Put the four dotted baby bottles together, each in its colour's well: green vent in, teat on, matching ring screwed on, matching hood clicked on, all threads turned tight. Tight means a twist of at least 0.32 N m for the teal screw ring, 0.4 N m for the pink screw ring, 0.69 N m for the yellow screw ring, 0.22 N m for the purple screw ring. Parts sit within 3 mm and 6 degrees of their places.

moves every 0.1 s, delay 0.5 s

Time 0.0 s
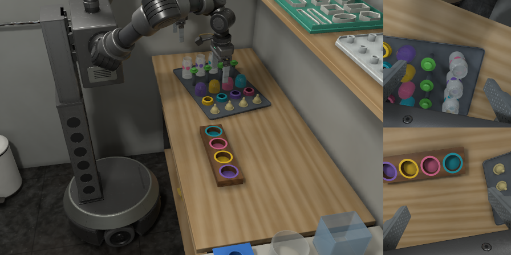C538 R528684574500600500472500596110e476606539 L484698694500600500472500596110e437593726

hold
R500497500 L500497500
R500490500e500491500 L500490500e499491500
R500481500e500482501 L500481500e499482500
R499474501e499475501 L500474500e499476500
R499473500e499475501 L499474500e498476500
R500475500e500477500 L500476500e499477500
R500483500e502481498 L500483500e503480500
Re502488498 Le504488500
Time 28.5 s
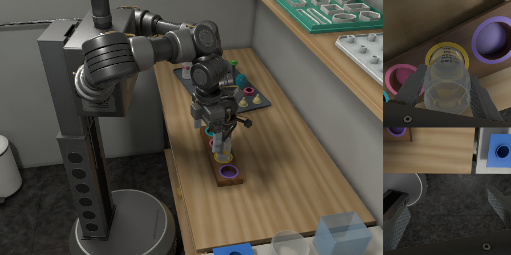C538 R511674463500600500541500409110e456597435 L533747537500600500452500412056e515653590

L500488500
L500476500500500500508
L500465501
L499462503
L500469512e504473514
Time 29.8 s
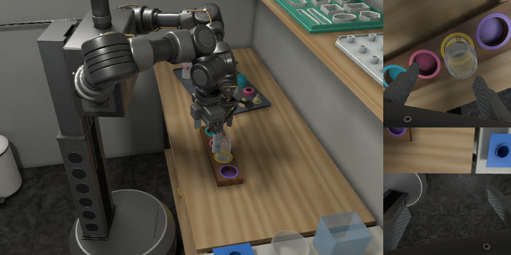C538 R511674463500600500541500409110e456597435 L533729546500600500452500412076e518639601

L501501560
L502501561501499501500e495495556
L502501561
L501500560
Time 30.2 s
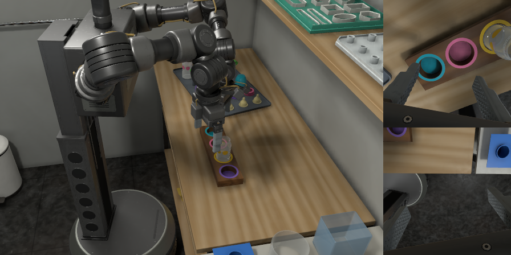C538 R511674463500600500541500409110e456597435 L533728569500600500452500412076e523636625

L501500560500499500500
L502501560
L502502562
L501502561e476499549
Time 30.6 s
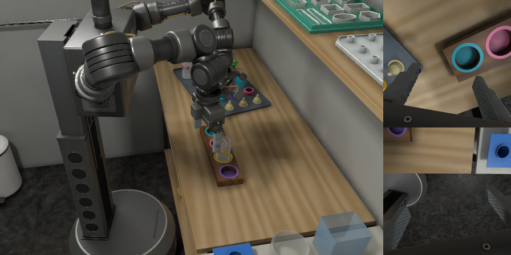C538 R511674463500600500541500409110e456597435 L533728597500600500453500412076e521635654

L501501560500499500500
L502500560
L502501561
L502501561501499500500
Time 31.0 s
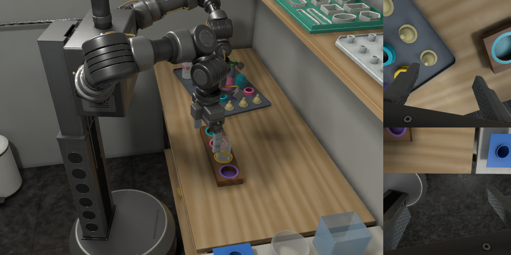C538 R511674463500600500541500409110e456597435 L532728618500600500454500411076e515635671

L502502561
L502501560e470503531
L501501560e470502528
L501501561500499500500e471503525
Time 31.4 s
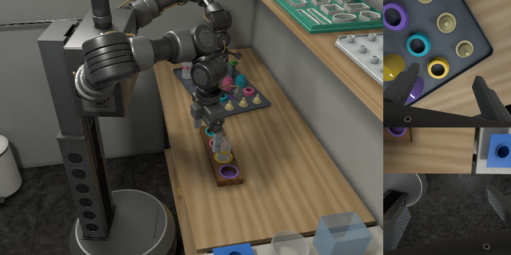C538 R511674463500600500541500409110e456597435 L532729642500600499455500411076e504636690

L501502560
L502502561
L502502561
L502502561501499500500
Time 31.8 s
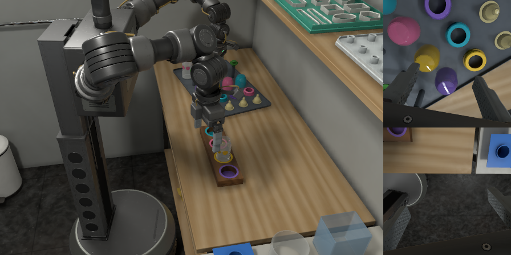C538 R511674463500600500541500409110e456596435 L532730666500600500455500410076e491638705

L502501560
L502501556
L502501551
L501501539e499498500
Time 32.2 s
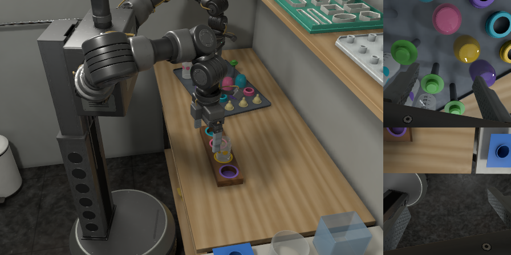C538 R511674463500600500541500409110e456596435 L532730690500600499456499410076e480640713

L501501526
L501500513
hold
hold
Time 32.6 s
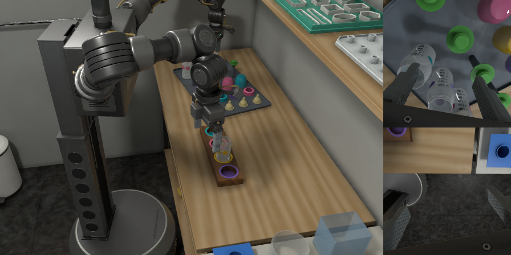C538 R511674463500600500541500409110e456596435 L531731714500600499457499410076e474642717

hold
L500511499
L500522499
L500532500e504521500
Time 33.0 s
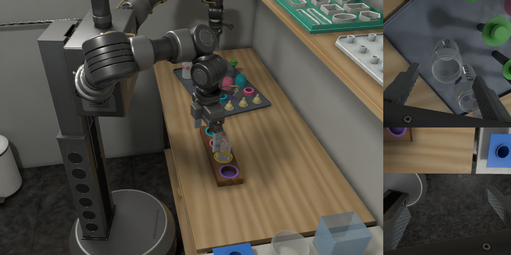C538 R511674463500600500541500409110e456597435 L531731726500600500457499410076e474642717

L501534500e504525500
L499530501
L500520500
L500510499
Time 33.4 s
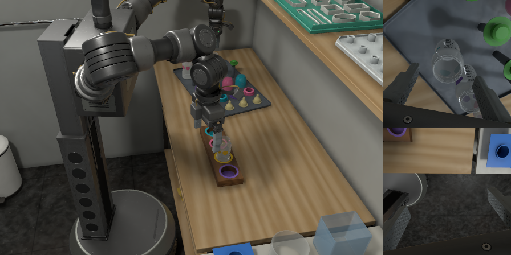C538 R511674463500600500541500409110e456597435 L531734726500600500457500410076e475644717

L500503499
hold
L500499500500500500476
hold
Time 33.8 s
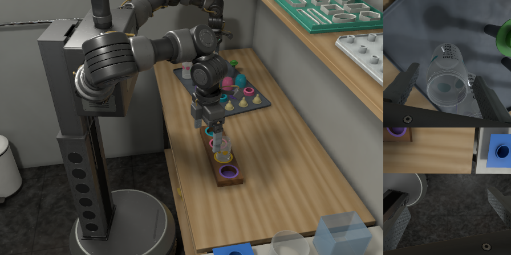C538 R511674463500600500541500409110e456596435 L531745726499600500457500410076e477651716

hold
hold
hold
hold
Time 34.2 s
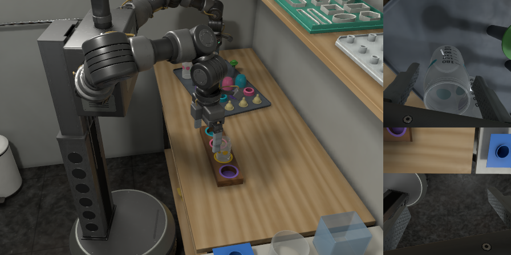C538 R511674463500600500541500409110e456596435 L531748726500600500457500410076e477652716

L500500500500500500495
hold
hold
L500489500
L500476500
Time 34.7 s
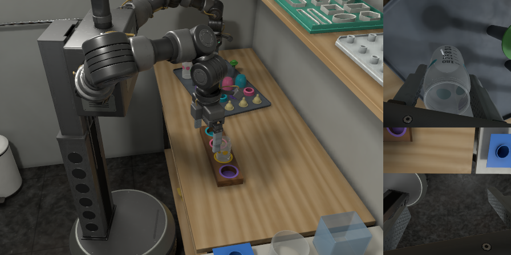C538 R511674463500600500541500409110e456596435 L531748726500600500457500410056e477652716

L500460500
L499452499
L499451494
L499455487e493478501
L498464473e494479500
L497473460e497479498
